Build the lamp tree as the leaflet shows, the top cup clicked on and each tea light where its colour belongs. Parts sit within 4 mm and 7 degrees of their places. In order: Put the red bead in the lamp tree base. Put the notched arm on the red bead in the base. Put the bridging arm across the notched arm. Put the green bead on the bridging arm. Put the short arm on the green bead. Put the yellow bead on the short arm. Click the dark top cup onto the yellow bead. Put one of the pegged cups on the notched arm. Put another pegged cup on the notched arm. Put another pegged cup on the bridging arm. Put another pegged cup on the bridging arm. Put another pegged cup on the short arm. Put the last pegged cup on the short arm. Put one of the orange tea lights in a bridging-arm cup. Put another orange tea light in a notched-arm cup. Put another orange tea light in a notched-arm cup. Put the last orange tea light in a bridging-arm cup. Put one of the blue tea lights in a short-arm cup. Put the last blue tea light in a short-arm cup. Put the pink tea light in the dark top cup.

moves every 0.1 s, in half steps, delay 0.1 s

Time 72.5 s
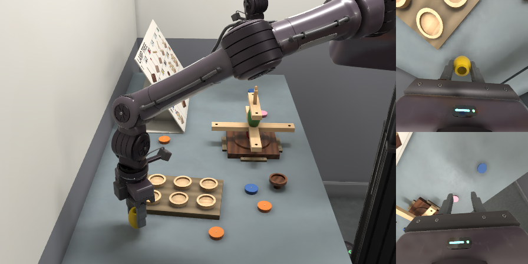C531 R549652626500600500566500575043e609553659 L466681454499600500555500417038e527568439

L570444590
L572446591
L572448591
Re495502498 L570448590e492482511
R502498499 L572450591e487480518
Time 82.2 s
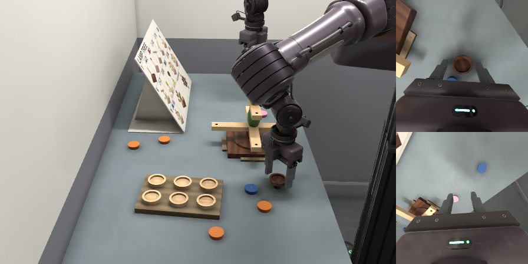C531 R550652626500600500566500575043e609553659 L557687498500600500555500417070e531580436

L502520499500500500468
hold
L502502499
hold
hold
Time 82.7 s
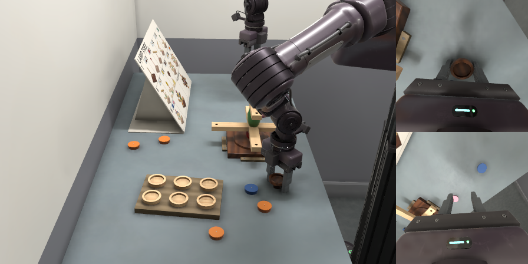C531 R550652626500600500566500575043e609553659 L557691498500600500555500417049e531582437

hold
L502496499
L502478499
L501454502
L499424512e486466503
L497400524e474458520
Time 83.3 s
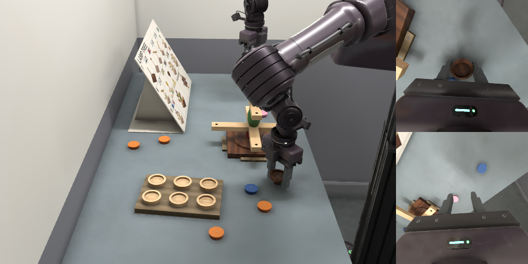C531 R550652626500600500566500575043e609553659 L557686498500600500555500417049e531580436

L495392539e462456545
L492396554e454454567
L491400568e445426594
Re497502499 L490404575e452386611
L488410581e472384607
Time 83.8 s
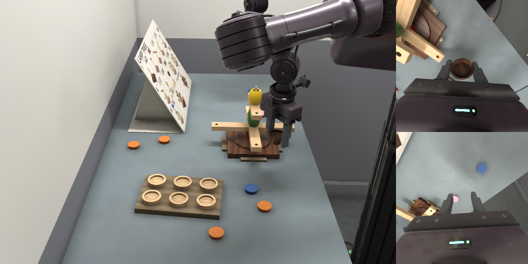C531 R550652626500600500566500575043e609553659 L555658510500600500556500417049e521566450

L489416587e491396591
L489424591e502418582
L488434594e513424581
L487448595e516442578
L486464593e513470572
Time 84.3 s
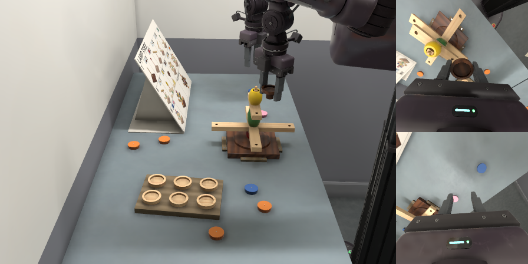C531 R550652626500600500566500575043e609553659 L552636535500600499555500417049e519538476

L489486578
L490504559
L494518532
L498522510
L502514499
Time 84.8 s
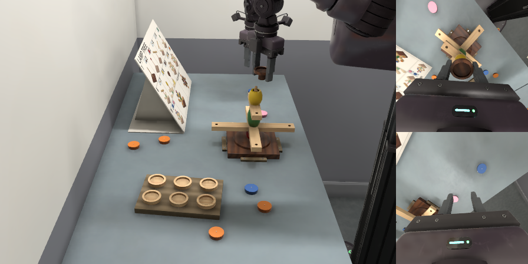C531 R550652626500600500566500575043e609553659 L549634554500600499555499417049e521536492

hold
hold
hold
hold
hold
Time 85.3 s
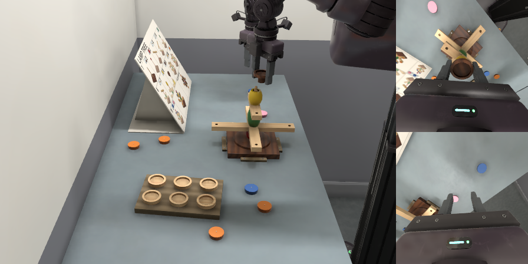C531 R550652626500600500566500575043e609553659 L549636554500600500555500417049e521537493

hold
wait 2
L496500493
L491502491
L490504489
L490504489
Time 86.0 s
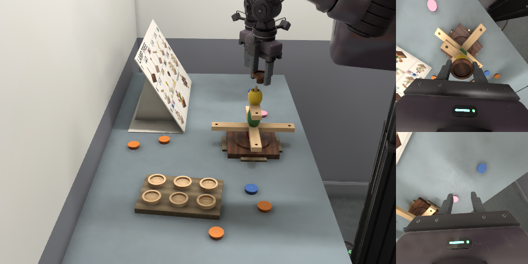C531 R550652626500600500566500575043e609553659 L547636554500600500555500417049e520537492

L489504488
L490504489
L496504493
L500506496
L501510497
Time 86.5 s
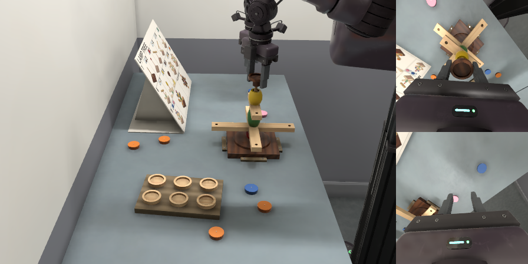C531 R550652626500600500566500575043e609553659 L545638552500600500555500417049e520538489

L502514499
hold
L501502497501500502500
hold
hold
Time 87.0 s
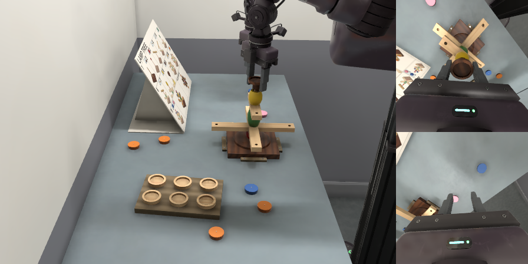C531 R550652626500600500566500575043e609553659 L545640552500600500555500417049e519539490

hold
hold
L502498495
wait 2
L501506497
L501514497
L503516496
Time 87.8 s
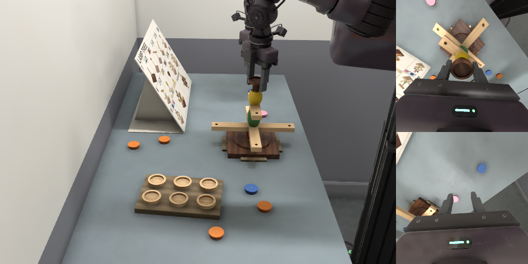C531 R550652626500600500566500575043e609553659 L545640552500600500555500417049e519540490

L503516496
L500518496
hold
hold
hold
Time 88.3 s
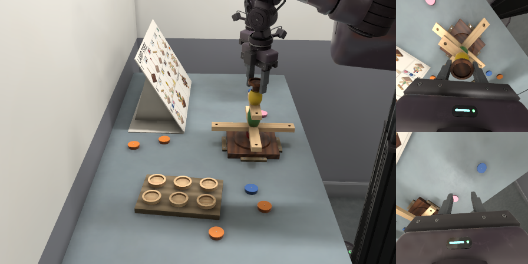C531 R550652626500600500566500575043e609553659 L545642552499600500556501417049e519541490

L502504495
L502496495
L503494496
L503494496
hold
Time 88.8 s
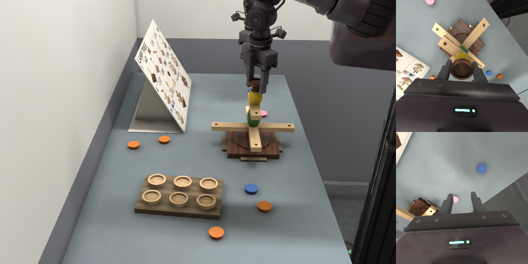C531 R549652626500600500566500575043e609553659 L545642552500600500555500417049e519541490

hold
hold
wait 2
L501496497
L501498497500500500514
hold
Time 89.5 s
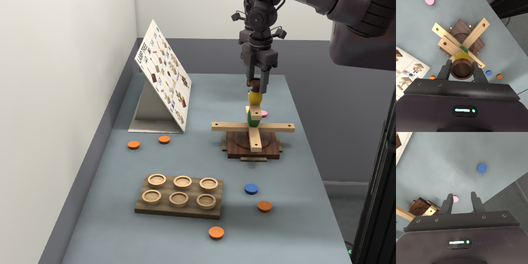C531 R550652626500600500566500575043e609553659 L545642551500600500555500417049e519541490

hold
hold
hold
hold
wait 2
L503480496e503484496
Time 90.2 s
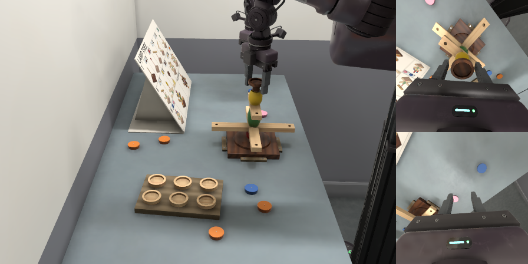C531 R550652626500600500566500575043e609553659 L545641552500600500555500417063e519541490

L499460494500498500500e505474488
L484456482500488500500e503476467
L465468464500476500500e500486448
L444498446500464500500e494504433
L428530432500454500500e491524426
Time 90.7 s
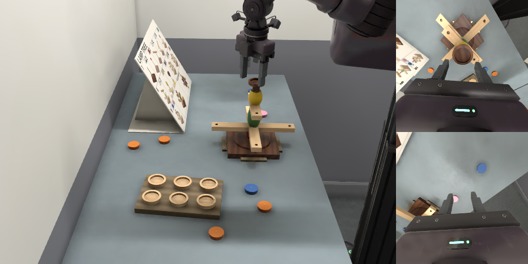C531 R550652626500600500566500575043e609553659 L539633547500600500566500424063e520536483

L423550427500448500500e492534425
L429556424500446500500e498538431
L434560422500446500500e502538431
L441562418501444502500
L449566416501440502500
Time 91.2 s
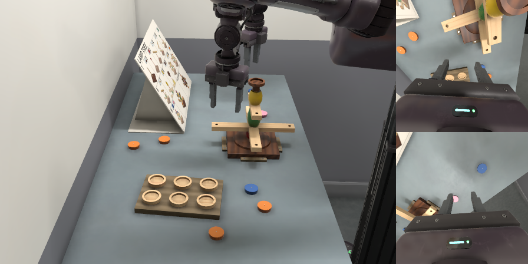C531 R550652626500600500566500575043e609553659 L519648527500600500594500465063e519544462

L457568414500438500500
L466570414500436500500
L478570415498436501500
L490566420498440501500e522548448
L497558429501446502500e528544449
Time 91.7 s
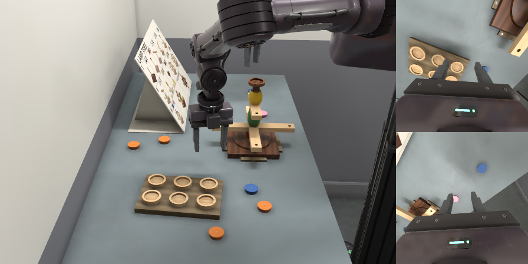C531 R550652626500600500566500575043e609553659 L509667504500600499597500525063e523557445

L499550442501456502500
L501542454500466500500
L501532472500478500500
L502524486500490500500
L502512495
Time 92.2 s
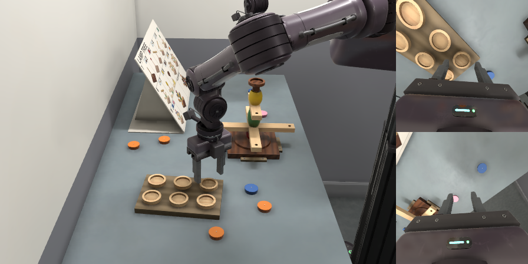C531 R550652626500600500566500575043e609553659 L508680491500600500583500555063e528565435

hold
hold
hold
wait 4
L501500502
hold
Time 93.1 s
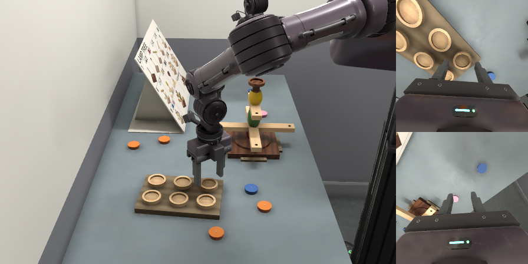C531 R550652626500600500566500575043e609553659 L508681491500600500583500555063e528566435

L503498501
hold
hold
L502514499
L502526499
L504528498
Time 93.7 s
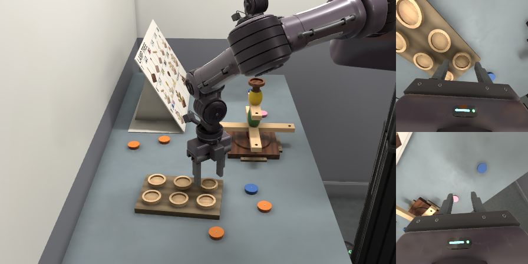C531 R550652626500600500566500575043e609553659 L508682491500600500583500555063e528567436

L503522501501500502475
hold
hold
hold
L502500499
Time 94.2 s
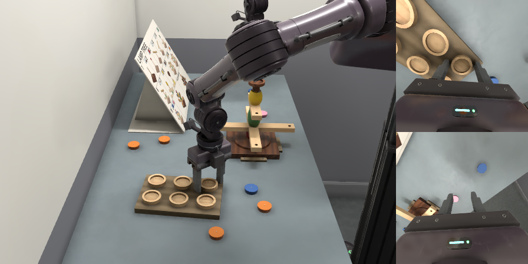C531 R550652626500600500566500575043e609553659 L508687491500600500583500555063e527569437

L502500499
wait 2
L502496499
L503480501
L507460505
L528446528e495474503
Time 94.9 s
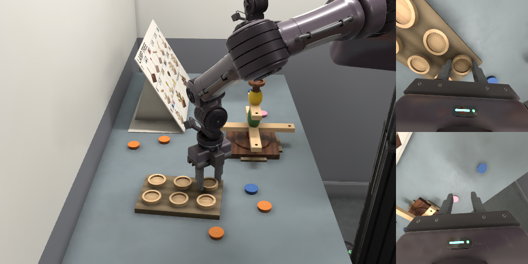C531 R550652626500600500566500575043e609553659 L509685492500600500583500555048e528568437

L553444554
L568450570
L573456579
L570462578
L566470569e469498566
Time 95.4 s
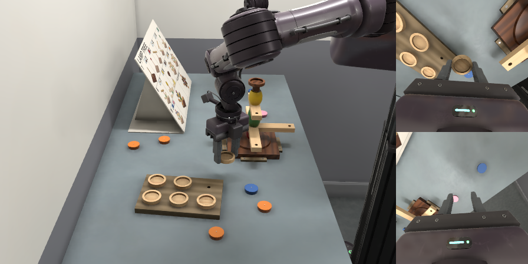C531 R550652626500600500566500575043e609553659 L522671506499600500583500555048e524565442

L557478556
L546484544
L531496529
L517504516
L510504506
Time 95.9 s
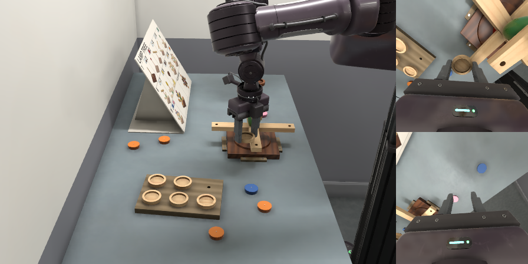C531 R550652626500600500566500575043e609553659 L536666521500600500583500555048e518565457

hold
L501500497
hold
hold
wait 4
L511500499
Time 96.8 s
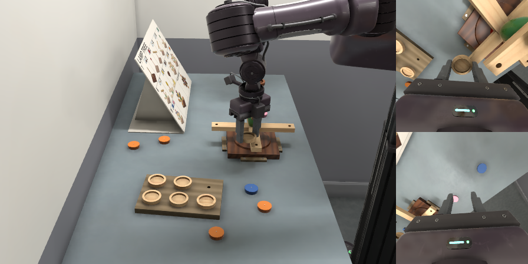C531 R550652626500600500566500575043e609553659 L537667522500600500583500555048e518566458

L519502501
L523504501503500501500
L521504501
L521504501
L521504501
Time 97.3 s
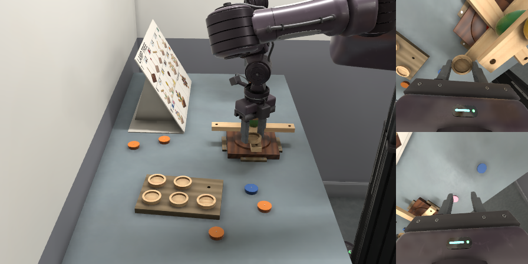C531 R550652626500600500566500575043e609553659 L541668522500600501583500555048e518568459

L513506500
L506506499
L501506497
L501506497
L502504499
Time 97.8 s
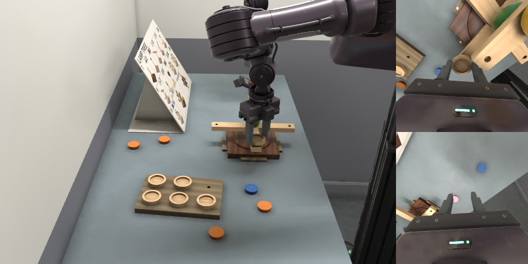C531 R550652626500600500566500575043e609553659 L544670523500600501583500555048e518569460

hold
L502502499
hold
hold
L501500497
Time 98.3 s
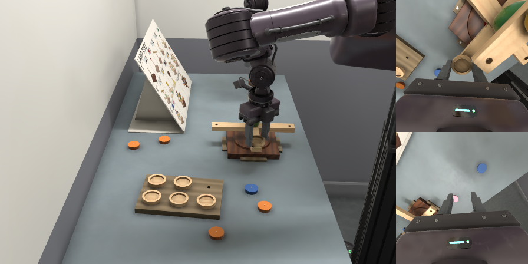C531 R550652626500600500566500575043e609553659 L544671523500600501583500555048e518570460

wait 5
L503500496
hold
hold
L501498497
hold
L501502497
L502506499503500501500
L502506499503500501515
hold
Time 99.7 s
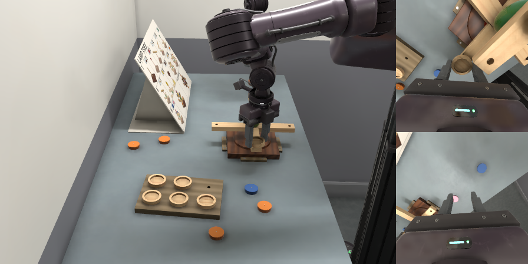C531 R550652626500600500566500575043e609553659 L544672523499600502583499555048e518571460

hold
hold
hold
hold
L501500497
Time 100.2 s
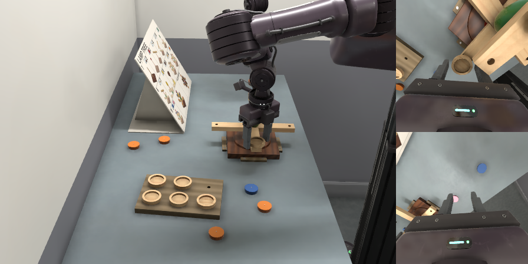C531 R550652626500600500566500575043e609553659 L544672523499600502583499555063e518571459

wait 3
R523498506 L501478497e498482501
R549498515 L495458496e499472494
R580498528 L479448486e504464473
R605498537 L457452473e512462453
R614498537 L429476456e522470443
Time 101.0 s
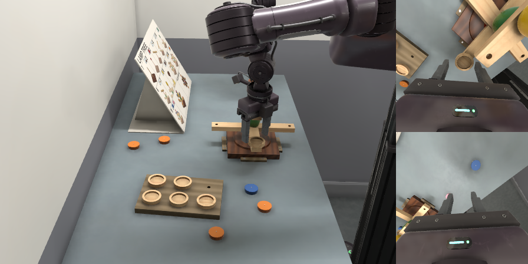C531 R559652630500600500566500575043e621556660 L541665521499600502583499555063e518565457

R616500536e644542470 L410506445499500498500e513486464
R612500536e632520455 L401526441e521498453
R606498539501500497500e615496449 L401534441500500500500
R586496531e590478453 L407540443
R571500524e560468460 L409542446
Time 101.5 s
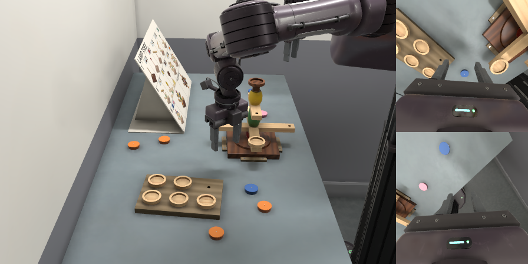C531 R590651640500600500566501575043e660563650 L517666508500600501583499556063e524562442

R550500517e538470473 L415540450
R532498513e518476484 L422534455498500501500
R517500507e508480494 L436530464
Re500494500 L453526470
L470520482
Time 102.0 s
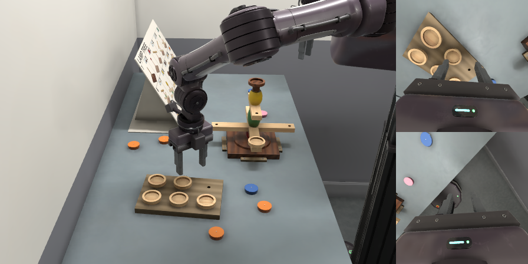C531 R602652645500600500566500575043e671556642 L495677496501600500583499555063e524564442

L488518490
L498510496
L501502497
hold
hold
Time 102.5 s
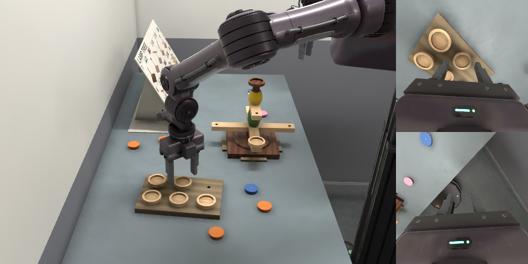C531 R602652645500600500566500575043e671556642 L491681493500600500583500555063e524566444

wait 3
R500498496
hold
hold
R504498498
hold
L502502499
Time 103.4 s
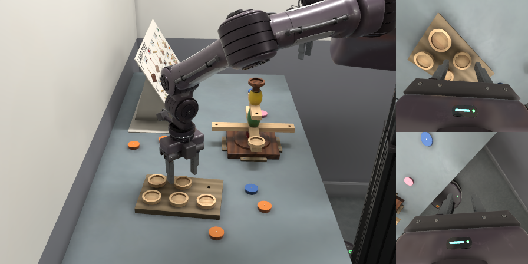C531 R602652644500600500566500575043e671556642 L490681493500600500583500555063e524566444

L502514499
L502526499
L502526499
L502520499500500500475
L502510499
